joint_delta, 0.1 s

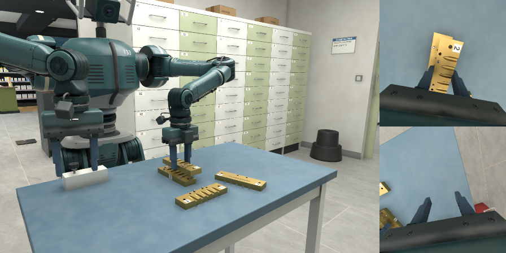R joints 105 44 -115 93 -80 76 -126, 498 -238 128, 0 0 -100, -16 -99 0, 58. L joints 88 29 -107 104 -96 73 77, 421 91 44, 0 1 -100, -2 100 1, 42. Torso joints 431. Base. Camera 1056 -373 320, -77 61 -19, 62 79 0

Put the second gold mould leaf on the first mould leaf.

R500500500501500500501500 L493476503496494501522488 B500500500
